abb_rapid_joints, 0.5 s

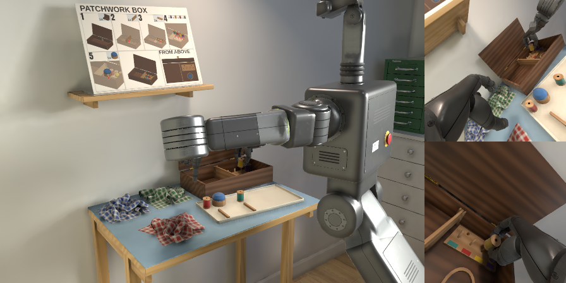R joints 63 49 -83 103 16 -67 85, 558 -251 72, 25 -6 -97, 94 -24 26, 19, tips 14 29 124, 23 65 125, 6 61 125, -10 42 56, -22 42 51. L joints 95 67 -110 122 46 -23 42, 461 176 172, 26 -21 -94, -73 60 -34, 73, tips 15 -2 125, 24 -90 126, 6 -91 125, -10 -40 66, -21 -39 60. Torso joints 321. Base. Camera -393 1082 604, 62 -74 -26, -77 -64 -2
T_ROB_R: MoveAbsJ [62.9,49.5,-83.1,102.8,15.9,-66.6,84.9], vmax, fine, tool0;
T_ROB_R: g_MoveTo 18.7;
T_ROB_R: Set_thumb [13.8,29.1,124.0];
T_ROB_R: Set_index [23.5,64.7,125.1];
T_ROB_R: Set_middle [6.2,60.9,125.0];
T_ROB_R: Set_ring [-9.7,42.5,55.9];
T_ROB_R: Set_little [-21.9,41.7,51.2];
T_ROB_L: MoveAbsJ [94.6,67.4,-110.3,121.6,45.9,-22.8,42.5], vmax, fine, tool0;
T_ROB_L: g_MoveTo 73.2;
T_ROB_L: Set_thumb [15.4,-2.4,124.5];
T_ROB_L: Set_index [23.8,-90.4,125.7];
T_ROB_L: Set_middle [6.4,-90.9,125.3];
T_ROB_L: Set_ring [-9.8,-40.0,66.0];
T_ROB_L: Set_little [-21.1,-38.7,59.8];
Set_torso [321.0];
Set_base [0.0,0.0,0.0];

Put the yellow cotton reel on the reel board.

T_ROB_R: MoveAbsJ [64.4,49.4,-82.3,101.7,22.1,-66.5,81.5], vmax, fine, tool0;
T_ROB_R: g_MoveTo 3.6;
T_ROB_R: Set_thumb [15.0,37.3,122.1];
T_ROB_R: Set_index [23.0,60.5,123.9];
T_ROB_R: Set_middle [5.9,57.2,123.2];
T_ROB_R: Set_ring [-9.8,42.7,55.6];
T_ROB_R: Set_little [-21.5,41.7,51.2];
T_ROB_L: g_MoveTo 73.3;
T_ROB_L: Set_thumb [15.5,-2.5,124.4];
T_ROB_L: Set_index [23.7,-90.6,125.7];
T_ROB_L: Set_middle [6.4,-91.3,125.3];
T_ROB_L: Set_ring [-9.8,-39.9,66.0];
T_ROB_L: Set_little [-20.8,-38.7,59.8];
Set_base [0.1,0.0,0.0];
